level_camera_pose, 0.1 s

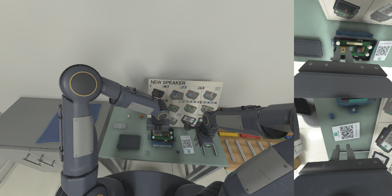R 265 624 255, 0 100 0, 3 0 100, 21. L 54 630 310, 0 100 0, 100 0 -7, 13. Base. Camera 695, 0 73 68, 100 0 0
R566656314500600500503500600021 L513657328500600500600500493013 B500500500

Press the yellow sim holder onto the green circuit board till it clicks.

L514657327500600500600500493007
